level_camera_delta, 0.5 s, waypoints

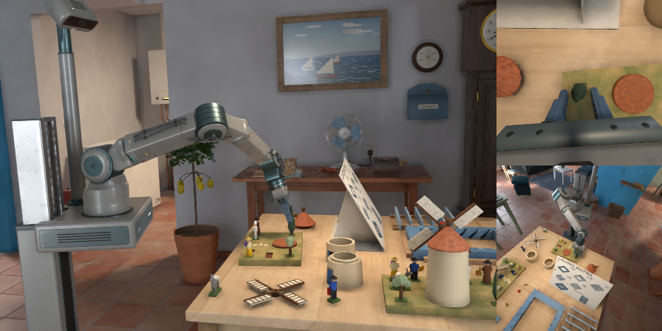R 136 455 1702, 32 95 -2, -13 2 -99, 37. Base. Camera 1347, -1 15 99, 100 4 0

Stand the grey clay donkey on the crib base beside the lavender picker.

R470438467500492504503 B500500500
